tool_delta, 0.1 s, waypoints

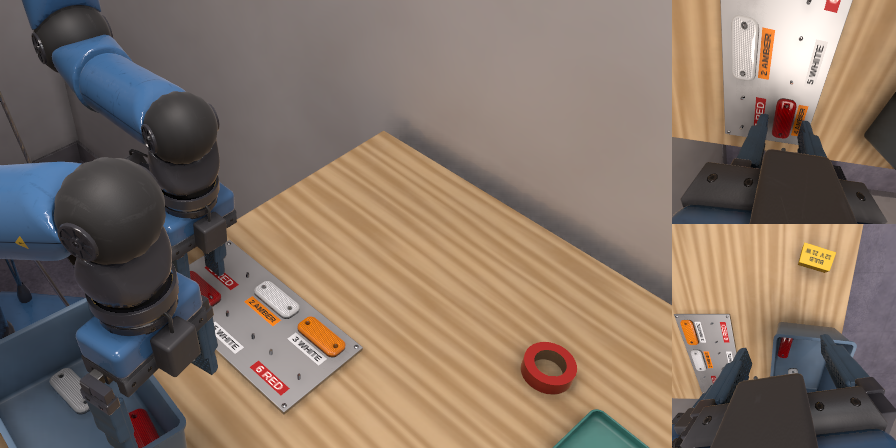R -127 593 385, 6 100 -3, -56 1 -83, 94. L -138 703 635, 0 100 0, -70 0 -71, 42. Camera 743, 3 69 72, 100 -5 0

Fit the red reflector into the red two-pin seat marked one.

R500500501500499500500 L499500517500499499500
